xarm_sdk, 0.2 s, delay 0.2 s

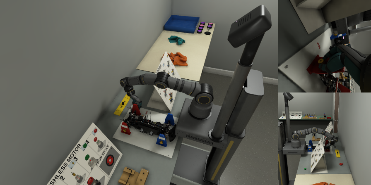R 498 62 50, 2 42 -91, -100 1 -2, 6, tips 11 28 104, 13 55 105, 6 37 54. Base. Camera 68 870 1066, 32 -66 -68, -92 -39 -6
arm.set_servo_cartesian([497.6, 61.9, 49.9, -178.8, 25.0, -89.8])
arm.set_gripper_position(59)
arm.move_thumb(10.7, 27.5, 103.6)
arm.move_index(12.8, 54.7, 105.1)
arm.move_middle(5.8, 36.7, 54.2)
base.move(0.0, 0.0, 0.0)

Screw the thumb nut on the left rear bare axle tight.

arm.set_servo_cartesian([494.1, 62.4, 48.1, -147.6, 21.7, -77.2])
arm.set_gripper_position(91)
arm.move_thumb(12.5, 23.7, 104.6)
arm.move_index(12.8, 52.4, 105.1)
arm.move_middle(4.8, 36.7, 62.9)
base.move(-0.1, 0.2, 0.0)
